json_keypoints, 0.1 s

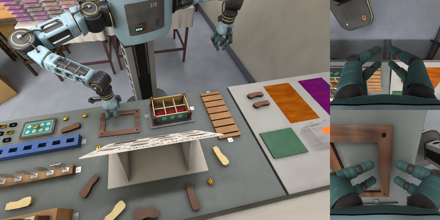R 339 -314 19, 0 0 -100, -94 35 0, 35, tips 19 -26 110, 19 26 110, -19 26 110, -19 -26 110. L 313 340 180, 0 -1 -100, 31 95 -1, 15, tips 19 16 131, 19 -16 131, -19 -16 131, -19 16 131. Base. Camera 860 -297 691, -50 27 -82, 47 88 -1
{"right": {"points": [338.4, -314.9, 139.0, 364.5, -324.0, 19.0, 312.6, -304.6, 19.0], "thumb": [18.6, -26.0, 110.3], "index": [18.6, 25.6, 110.4], "middle": [-18.6, 25.8, 110.3], "ring": [-18.6, -25.7, 110.4]}, "left": {"points": [313.8, 341.0, 300.0, 318.9, 357.0, 179.8, 308.1, 323.4, 180.1], "thumb": [18.6, 15.5, 130.9], "index": [18.6, -16.0, 130.9], "middle": [-18.6, -15.6, 130.8], "ring": [-18.6, 15.7, 130.9]}, "base": [0.0, 0.0, 0.000]}

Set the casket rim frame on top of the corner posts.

{"right": {"points": [338.7, -314.0, 132.6, 364.6, -323.1, 12.6, 312.9, -303.8, 12.6], "thumb": [18.6, -25.6, 110.6], "index": [18.6, 25.8, 110.5], "middle": [-18.6, 26.1, 110.6], "ring": [-18.6, -25.9, 110.4]}, "left": {"points": [313.6, 340.9, 300.1, 318.7, 357.0, 180.0, 307.8, 323.2, 180.2], "thumb": [18.6, 14.9, 130.8], "index": [18.6, -16.1, 130.8], "middle": [-18.6, -15.4, 130.8], "ring": [-18.6, 15.0, 131.1]}, "base": [0.0, -0.1, 0.000]}
